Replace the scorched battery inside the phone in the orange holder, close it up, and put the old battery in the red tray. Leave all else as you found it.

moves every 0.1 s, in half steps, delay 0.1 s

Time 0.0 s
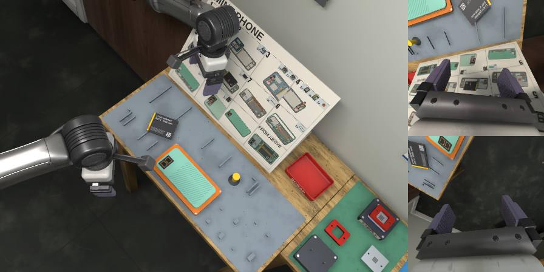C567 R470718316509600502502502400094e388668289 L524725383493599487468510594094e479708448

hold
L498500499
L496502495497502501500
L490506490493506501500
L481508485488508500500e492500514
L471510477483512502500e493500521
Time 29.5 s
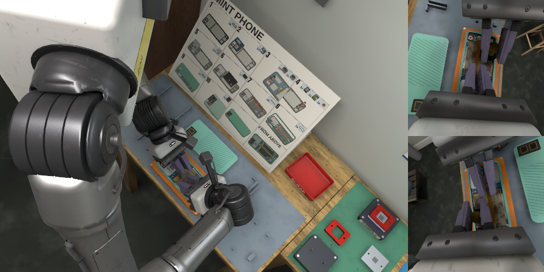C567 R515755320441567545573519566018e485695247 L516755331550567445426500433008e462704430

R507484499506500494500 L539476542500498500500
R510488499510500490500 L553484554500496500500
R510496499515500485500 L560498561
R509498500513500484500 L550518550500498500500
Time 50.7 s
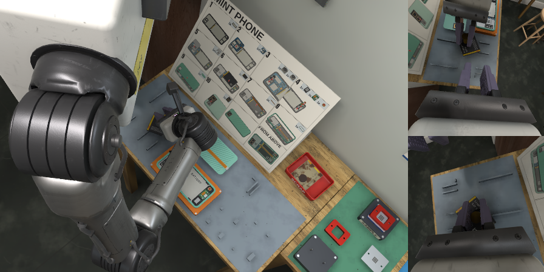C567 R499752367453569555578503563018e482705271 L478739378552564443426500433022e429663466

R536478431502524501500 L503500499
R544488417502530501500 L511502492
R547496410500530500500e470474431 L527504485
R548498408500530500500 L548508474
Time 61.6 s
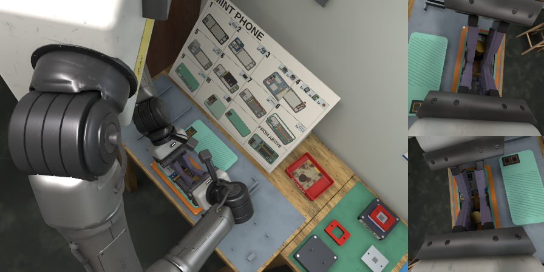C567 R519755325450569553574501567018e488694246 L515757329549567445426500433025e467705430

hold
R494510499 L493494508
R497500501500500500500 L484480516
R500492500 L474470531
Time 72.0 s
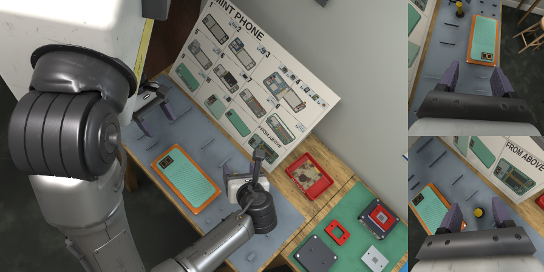C567 R549743326491566575599500512060e489693246 L499743354552563442426500433065e451689456

R503444474511498501500
R503464481508500502500
R500482491
hold
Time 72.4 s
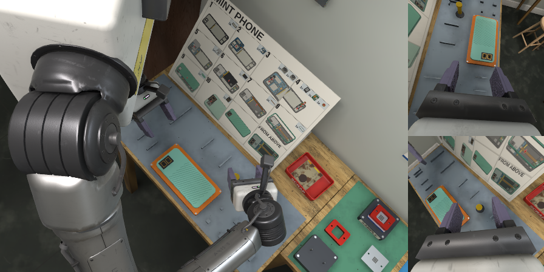C567 R550734322490562578599500512060e488690241 L499743354552563442426500433065e451689456

hold
hold
hold
hold
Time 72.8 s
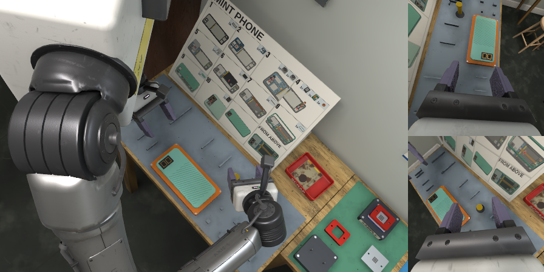C567 R550734322490561578599500513060e488690241 L499743354552563442426500433065e451689456

hold
hold
hold
hold
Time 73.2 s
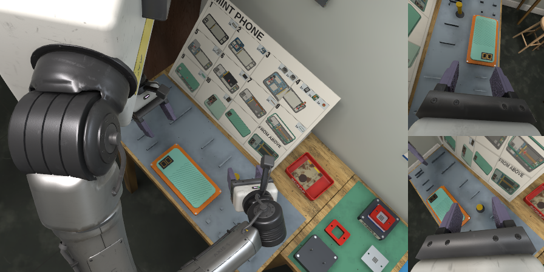C567 R550734322490561578599500513060e488690241 L499743354552563442426500433065e451689456

done
